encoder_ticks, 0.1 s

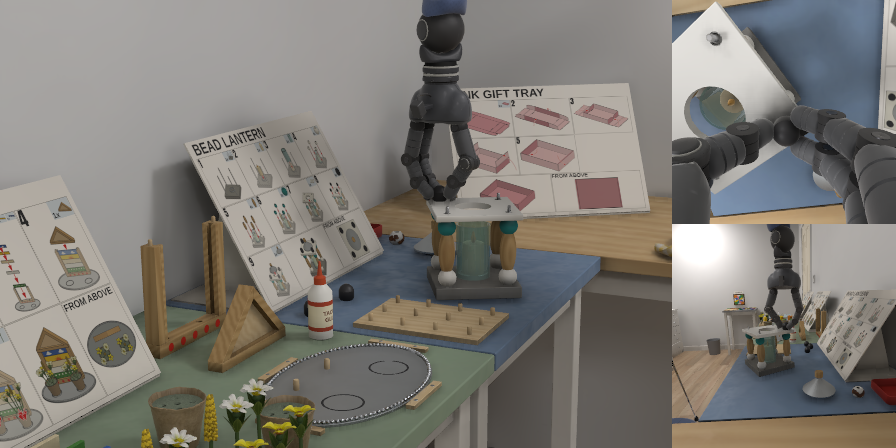R joints -17 109 10 110 -76 14 155, 570 -662 166, 0 0 -100, 78 -62 0, 13, tips 0 -20 176, 15 15 177, -15 17 178. Torso joints 642. Base. Camera 729 1198 538, 1 -97 -23, -100 -1 -2
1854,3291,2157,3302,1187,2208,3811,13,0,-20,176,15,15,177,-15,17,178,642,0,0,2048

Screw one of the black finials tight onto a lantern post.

1853,3292,2157,3302,1187,2209,3807,15,0,-22,176,15,17,177,-15,19,178,642,0,0,2048
